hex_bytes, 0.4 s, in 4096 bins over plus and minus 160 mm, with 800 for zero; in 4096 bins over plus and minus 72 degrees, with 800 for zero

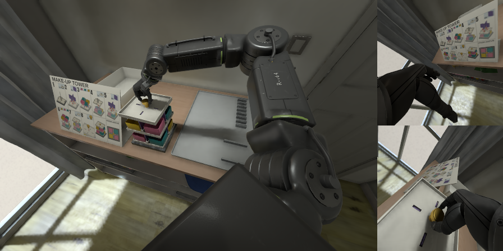R -185 341 434, 3 100 -1, -92 3 40, 15, tips 11 20 104, 13 59 105, 5 37 57, -8 34 52, -17 33 46. L -485 277 115, 0 100 0, 61 0 -79, 81, tips 13 10 103, 18 -89 104, 3 -90 105, -11 -90 102, -24 -88 86. Base. Head -38 49. Camera 582, 0 76 66, 100 0 0

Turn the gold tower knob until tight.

7F180A8027F5810CE9FE480B8138057F980C7FF8018017D88027FE7EC7F580B7E28047FC801800800800000800800800800800800800800800800800800800800800800800800800800
